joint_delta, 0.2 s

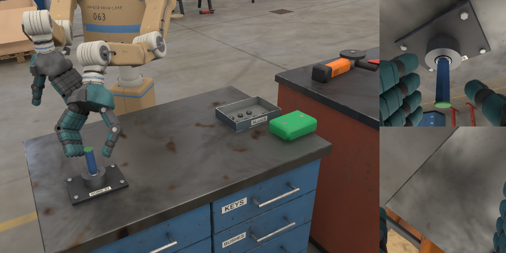R joints 68 -12 53 5 -115 -61, 619 53 1026, 0 0 -100, 0 100 0, 156, tips 0 -96 181, 43 93 184, 14 93 184, -14 93 184, -43 93 184. L joints 55 17 55 8 -77 -71, 816 293 997, 54 10 -84, -23 97 -2, 63, tips 0 45 181, 43 -43 184, 14 -43 184, -14 -43 184, -43 -43 184. Torso joints 570. Camera 1519 835 1514, -82 -29 -49, -30 95 -6

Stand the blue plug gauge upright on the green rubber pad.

R500500500500501500500 L494492517478490506502t500501500i500499500m500499500r500499500l500499500
